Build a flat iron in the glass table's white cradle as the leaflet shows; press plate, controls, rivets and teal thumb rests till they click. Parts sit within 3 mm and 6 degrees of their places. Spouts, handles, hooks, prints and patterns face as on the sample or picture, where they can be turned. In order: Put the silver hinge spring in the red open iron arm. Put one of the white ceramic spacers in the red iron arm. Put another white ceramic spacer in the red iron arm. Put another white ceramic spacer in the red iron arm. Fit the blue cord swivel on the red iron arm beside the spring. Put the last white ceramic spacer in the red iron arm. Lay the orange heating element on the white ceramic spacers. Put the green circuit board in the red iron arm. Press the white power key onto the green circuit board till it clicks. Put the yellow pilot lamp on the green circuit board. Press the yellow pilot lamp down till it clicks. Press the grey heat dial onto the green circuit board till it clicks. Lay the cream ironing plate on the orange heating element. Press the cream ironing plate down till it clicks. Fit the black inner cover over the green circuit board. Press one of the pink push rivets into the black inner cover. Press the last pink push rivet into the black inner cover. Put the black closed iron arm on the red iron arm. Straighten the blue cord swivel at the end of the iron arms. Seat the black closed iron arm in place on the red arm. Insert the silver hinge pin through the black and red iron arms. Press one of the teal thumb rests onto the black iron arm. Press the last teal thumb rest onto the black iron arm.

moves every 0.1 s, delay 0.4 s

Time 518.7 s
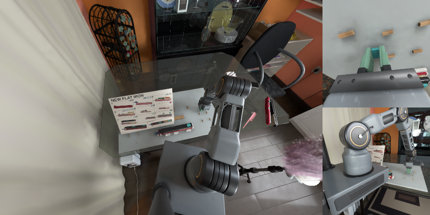C557 R588695372500600500513500401017e571577325 E512558

R460485456500498501500
R456487458500498501500
R452491461499498500500
R448495466499498500500
R446499471
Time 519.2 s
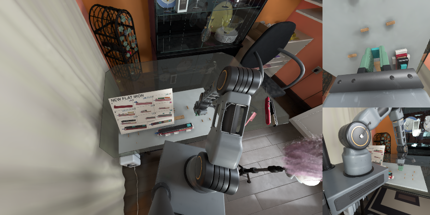C557 R572684354500600500515500401017e563560318 E512558

R445502474500498501500
R445504477
R451505481499498500500
R461507485
R478510492
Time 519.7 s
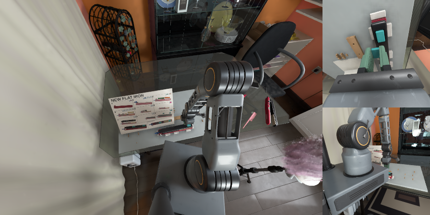C557 R544681335500600500518500402017e547550311 E512558

R491512497
R498509500
hold
hold
hold
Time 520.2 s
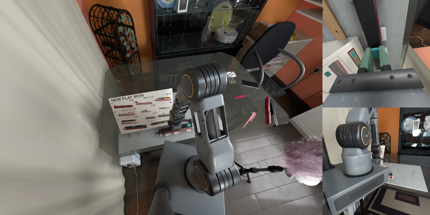C557 R525685327501600499521499402017e531551309 E512558

R499501501
R498503502
R499503501
R500503501
R500503500
R500503500
